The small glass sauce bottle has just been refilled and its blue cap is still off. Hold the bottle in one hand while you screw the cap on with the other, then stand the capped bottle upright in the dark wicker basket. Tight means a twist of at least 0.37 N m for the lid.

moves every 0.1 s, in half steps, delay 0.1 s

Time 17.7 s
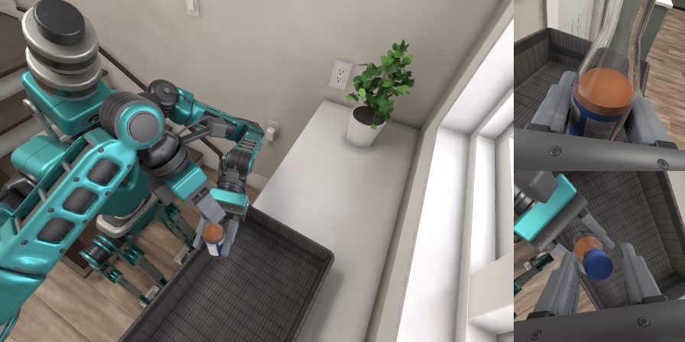C551 R479610315523597499577481439043e417584271 L476638307475522406403500525050e494663423

R494502501494408538500e509452552
R496500500496408518500e501470531
R497498499498406505500e495484512
R499500498500406500500
R500500500500406500500e500498500
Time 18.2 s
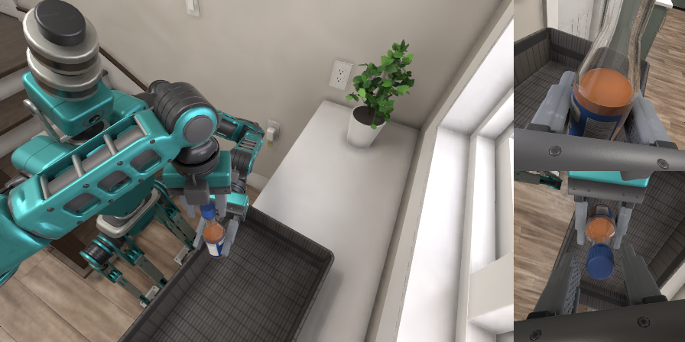C551 R478610315499600500597501523043e418578278 L476638307475522406403500525050e494663423

R500502500500406500500e498498501
R501500502500406500500e497496502
R500500500500408500500
R500498500500408500500e500500500
R500500500501406502500e498498501
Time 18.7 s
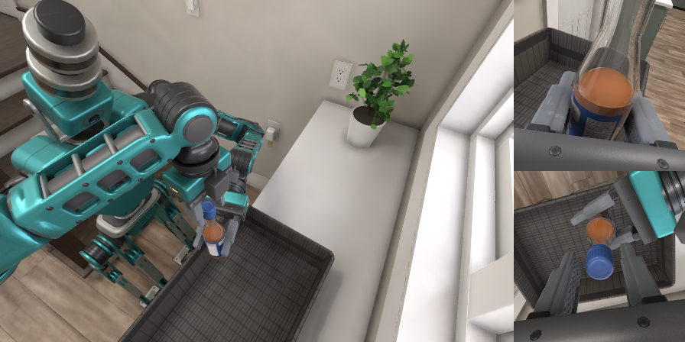C551 R478610315500600499552501586043e418578278 L476638307475522406403500525050e494663423

R500500500501406502500
R500500500500408500500
R500500500502422499460e506512494
R500500500500458500460
R500500500500488500460
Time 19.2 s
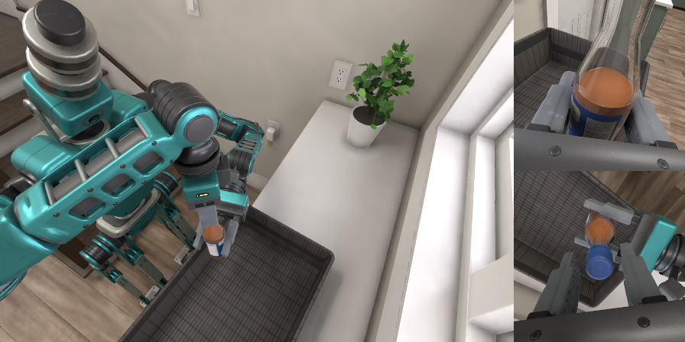C551 R478610315500600500467500594040e420580277 L476638307475522406403500525050e494663423

R500500500500498500465
hold
hold
hold
hold
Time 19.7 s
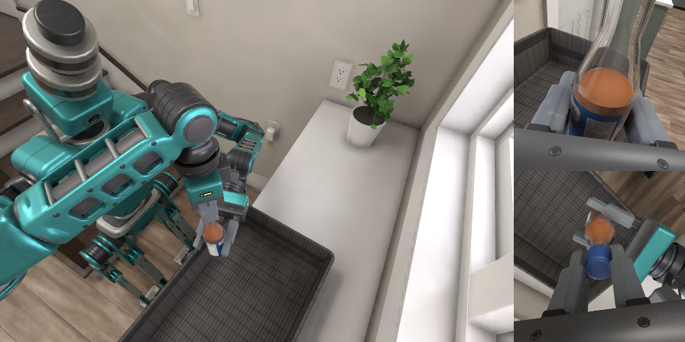C551 R478610315500600500465500594026e420580277 L476638307475522406403500525050e494663423

R500500500500544500500
R500500500500588500500
R500500500500602500500e487478510
R500500500500602500500
R500500500497602499500
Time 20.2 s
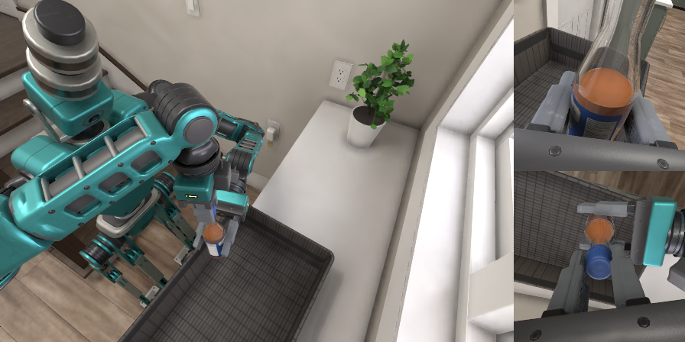C551 R478610315499600500516500599026e418577278 L476638307475522406403500525050e494663423

R500500500497602499500e486478512
R500500500497602499500
R500500500498602501500
R500502500498604501500e485476518
R499500498497602499500
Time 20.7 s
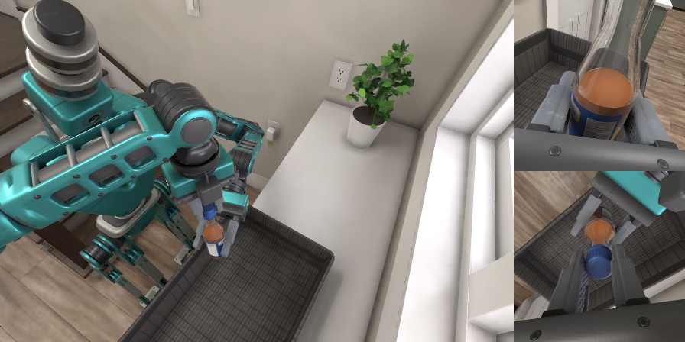C551 R478610315499600501591500542026e415572281 L476638307475521405403500525050e494663423

R497500499497602499500
R499500498498602501500e488478523
R499500498497602502500
R500500500497602502500
R499500498497604502500e489478529
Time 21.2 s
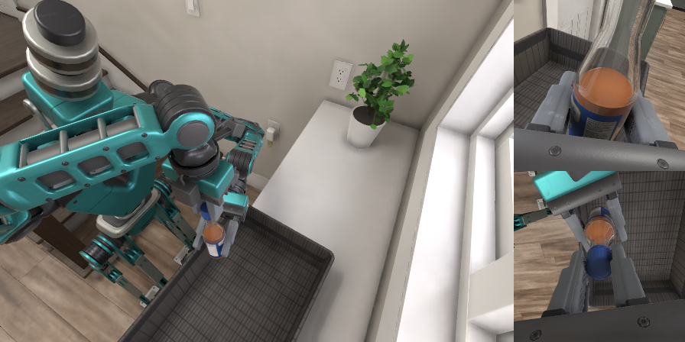C551 R478611315500600501586500449026e410566286 L476638307475521406403500526050e494663423

R499500498498604501500
R497500499498602501500
R498500501497602504500e499494514
R498500501499602503500e505500504
R499502498499602503500e503504498
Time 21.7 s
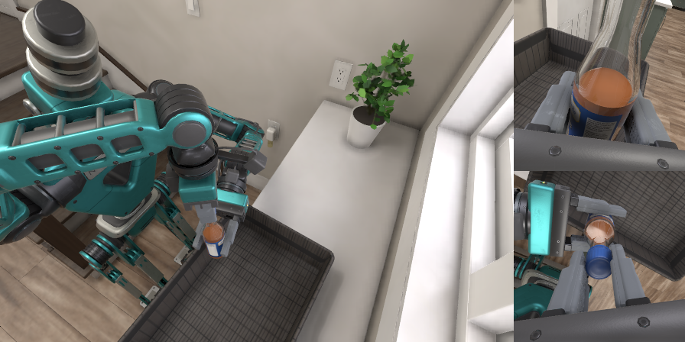C551 R478611315500600500505500400026e408561292 L476638307475521406403500525050e494663423

R497500499499602503500e502500503
R498500501499602503500e503498505
R498500501499602503500e503500501
R498500501499604503500e505504497
R499500498499604503500e504502500
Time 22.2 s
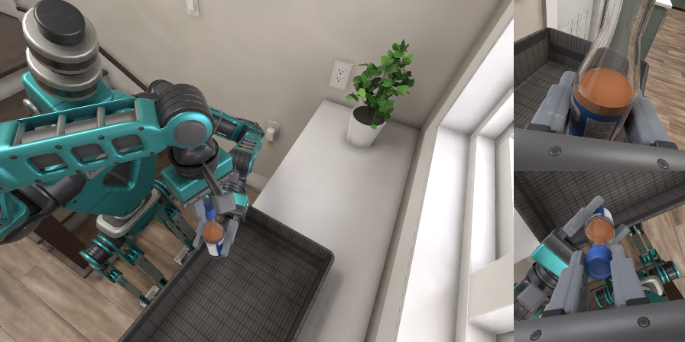C551 R478611315500600500415500447026e408562291 L476638307474521406404499526050e494663423

R500500500501598502500e503502501
R500500500500566500500
R499500503500526500500 L502498499500494500500
hold
L502500499
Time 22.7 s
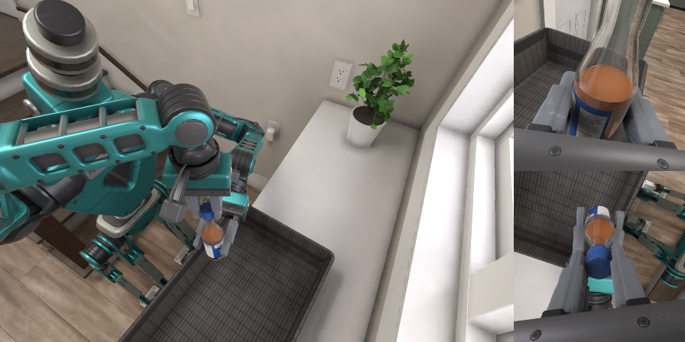C551 R478611314500600498400500499026e408562292 L475638307474521406404500527049e494663423

R501500502503508501500
R501500502503530501500
R501500502502550499500e500502496
R500500500499540498500
R499500498500518500500
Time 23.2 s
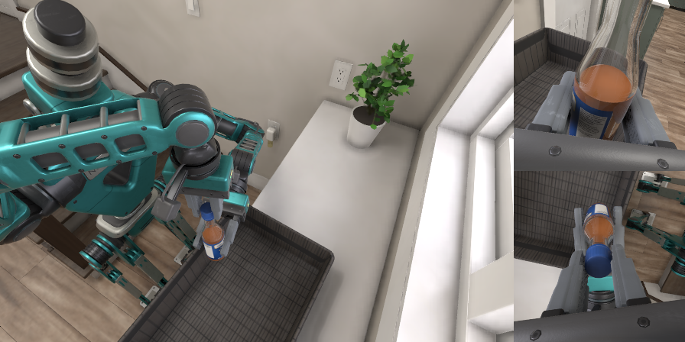C551 R478611315500600500402500517027e408562292 L476638307474521406404500527048e494663423

L503498501500494500500
L503498501500492500500
hold
hold
L503500501500500500529
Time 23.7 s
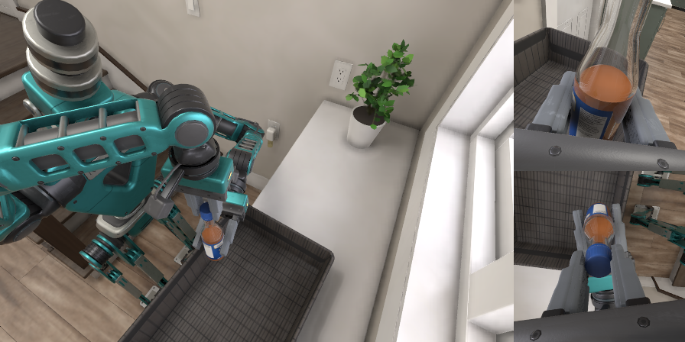C551 R478611315500600500403500523026e408562291 L475638307475521406403499526048e494663423

hold
hold
L500502500
hold
hold
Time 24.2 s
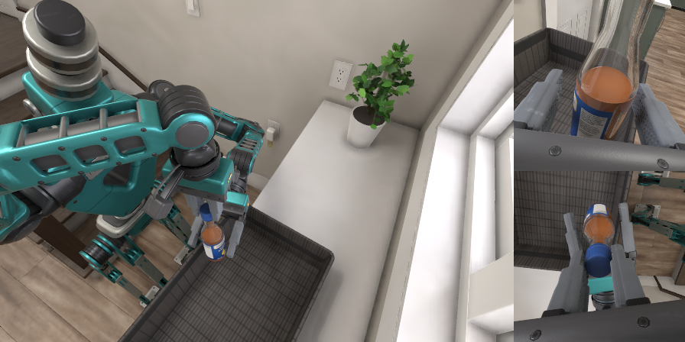C551 R478611315499600500403500525026e408562292 L476638307475521406403500526077e494663423

L500500504
L507498524
L513494548
L521492575
R500502500 L528490594
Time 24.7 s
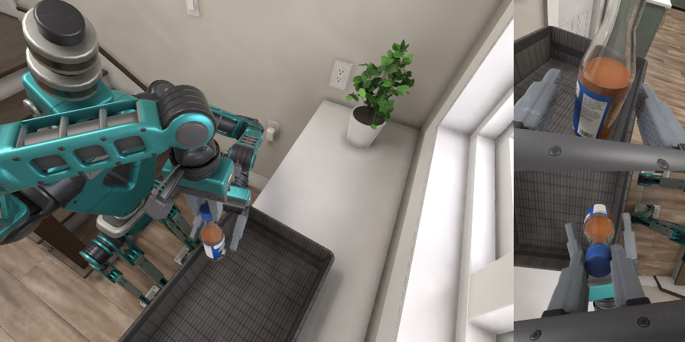C551 R478611315500600500403500525026e408562292 L477638313475521406403499525077e494663428

R502518499 L535492600
R503538498 L539496598
R507560496 L540498588
R509576495 L537498578
R508576493 L530498561
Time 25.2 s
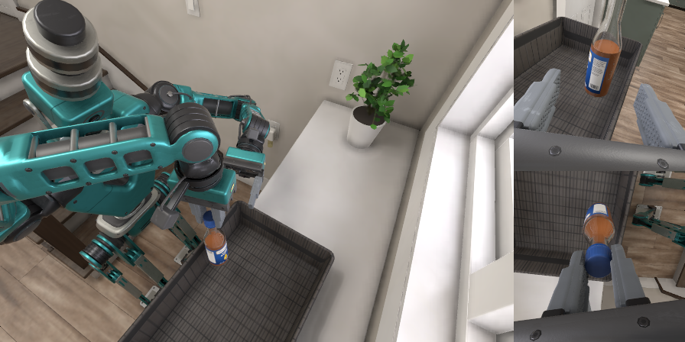C551 R478619314500600500403500525026e409563290 L487636338475522406403499525077e487658455

R506568494 L524498546
R504552495 L514498524
R503538498 L504500507
R502520499 L500500500
hold
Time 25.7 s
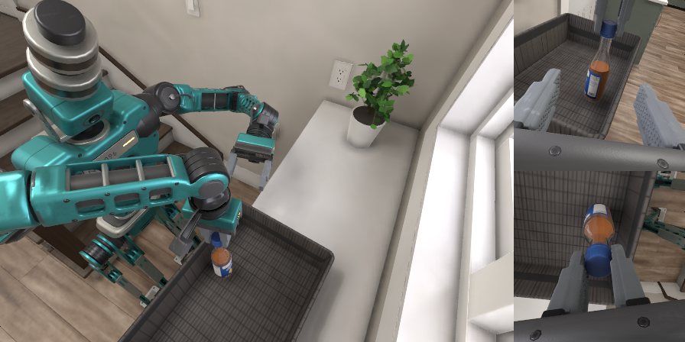C551 R480637313499600500403500525026e413568286 L492636349475522406403500526077e482655463

hold
hold
L500500500
hold
R500496500
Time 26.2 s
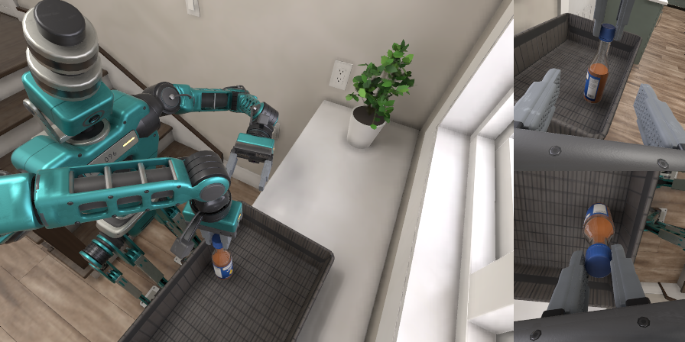C551 R480637313500600500403500525026e413568286 L492636349475521406403499526077e482655463

hold
hold
hold
R500500500
R500504500
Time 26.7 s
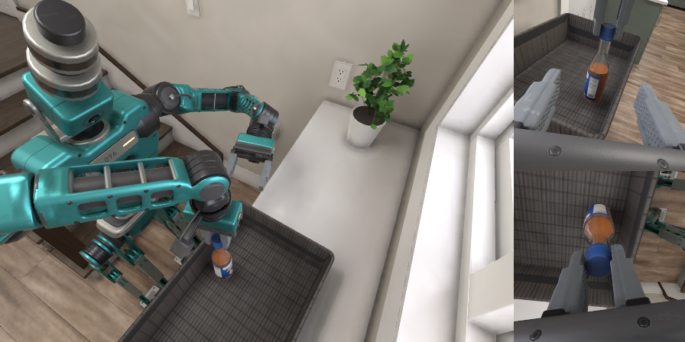C551 R480637313500600500403500525026e413568286 L492636349475521406403499526077e482655463

R500508500
R498508501
R498508501
R500508500
R500510500
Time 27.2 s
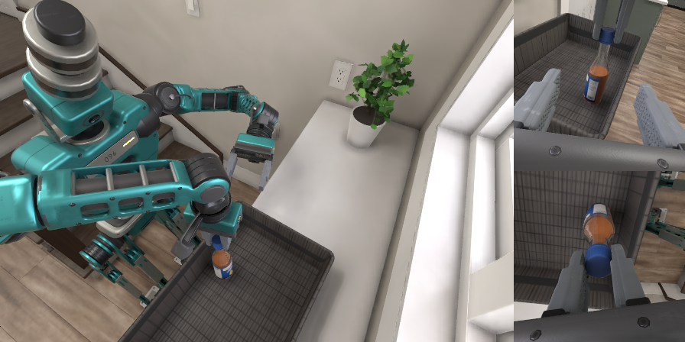C551 R480639313500600500403500525026e414568286 L492636349475521406403499526077e482655463

R500500500
hold
hold
hold
hold
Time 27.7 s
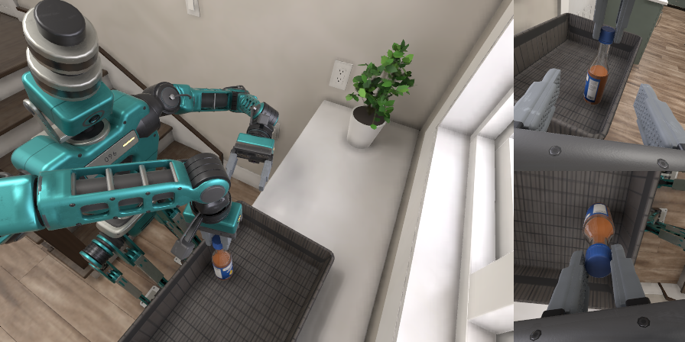C551 R480639313500600500403500525026e414568286 L492636349475521406403499526077e482655463

hold
R500500500500500500524
hold
hold
hold
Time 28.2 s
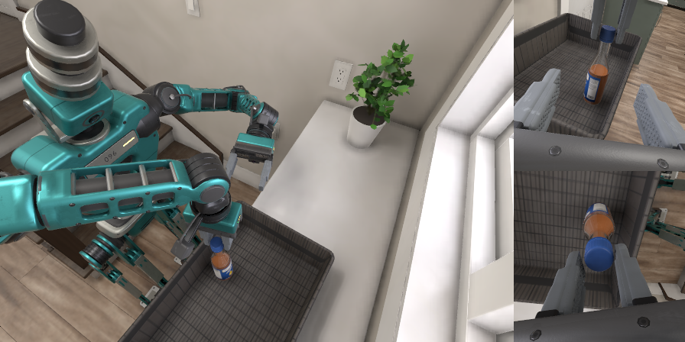C551 R480639313500600500403500525038e414568286 L492636349475521406403499526077e482655463

hold
hold
R500494500
R499474498
R493452499501500497500
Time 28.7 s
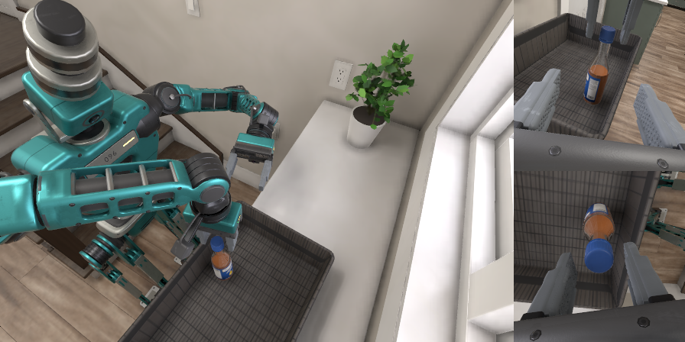C551 R480638313500600500403500525050e413568286 L492636349475521406403499526077e482655463

R479450503500500488500
R463458503498500480500e435478474
R445470501498500471500e415484458
R437480503498500467500e405494450
R438484505499500469500e409504452
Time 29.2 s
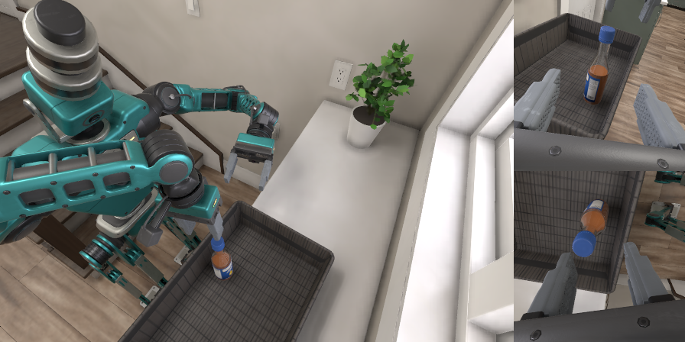C551 R470627313517598499405517525050e394563278 L492636349475521406403499526077e482655463

R445486504498500471500e421512457
R455488502499500478500e440516463
R469492501500500484500e457514476
R485498502
hold
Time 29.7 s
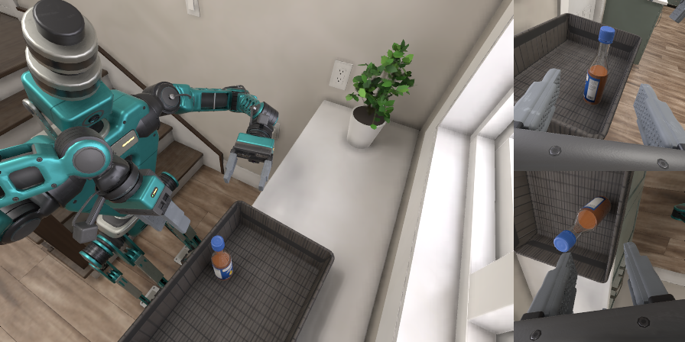C551 R459623314538592498411538525050e380566271 L492636349475521406403500526077e482655463

R500500500
hold
hold
hold
hold
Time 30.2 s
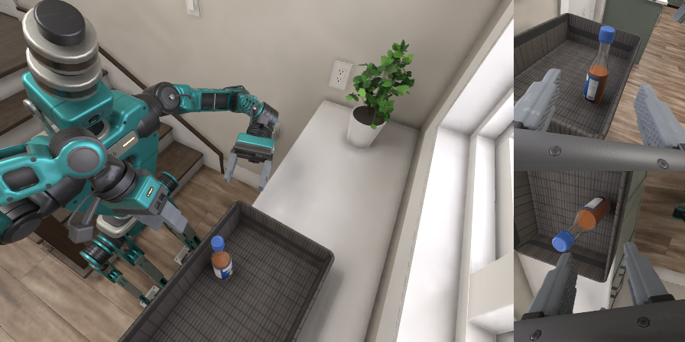C551 R458623314539592498411538525050e379566270 L492636349475521406403500526077e482655463

hold
hold
hold
hold
hold
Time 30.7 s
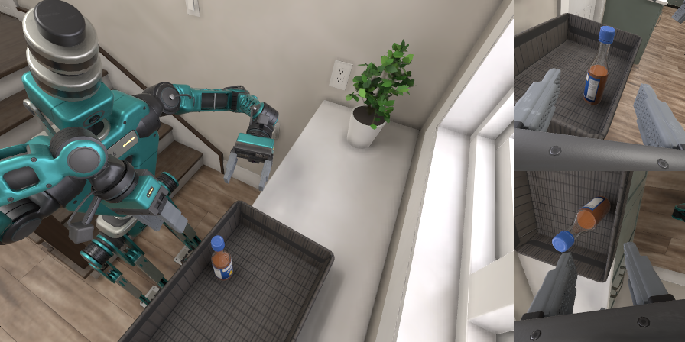C551 R458623314538592498411538525050e379566270 L492636349475521406403499526077e482655463

done
